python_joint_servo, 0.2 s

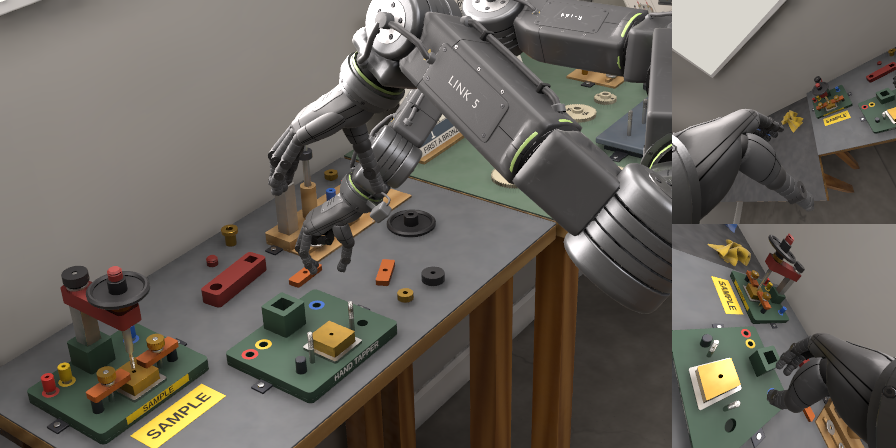R joints 93 27 -114 99 47 -56 84, 571 -58 126, 2 -1 -100, 99 13 2, 28, tips 12 19 104, 20 60 105, 5 60 105, -8 34 56, -18 32 50. L joints 164 68 -129 113 100 -81 40, 441 311 472, 0 0 -100, -100 0 0, 81, tips 13 10 103, 18 -89 104, 3 -90 105, -11 -90 102, -24 -88 86. Torso joints 801. Base. Camera 135 1287 1010, 26 -83 -50, -96 -26 -7
right.servo_j([1.626, 0.475, -1.990, 1.723, 0.826, -0.984, 1.465])
right.gripper.move(0.028)
right.move_thumb(0.012, 0.019, 0.104)
right.move_index(0.020, 0.060, 0.105)
right.move_middle(0.005, 0.060, 0.105)
right.move_ring(-0.008, 0.034, 0.056)
right.move_little(-0.018, 0.032, 0.050)
left.servo_j([2.858, 1.184, -2.247, 1.978, 1.753, -1.418, 0.701])
left.gripper.move(0.081)
left.move_thumb(0.013, 0.010, 0.103)
left.move_index(0.018, -0.089, 0.104)
left.move_middle(0.003, -0.090, 0.105)
left.move_ring(-0.011, -0.090, 0.102)
left.move_little(-0.024, -0.088, 0.086)
torso.move(0.801)
base.move(0.000, 0.000, 0.000)

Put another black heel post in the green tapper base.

right.servo_j([1.648, 0.699, -2.039, 1.828, 0.794, -0.902, 1.385])
left.servo_j([2.864, 1.188, -2.260, 1.986, 1.749, -1.412, 0.703])
torso.move(0.804)
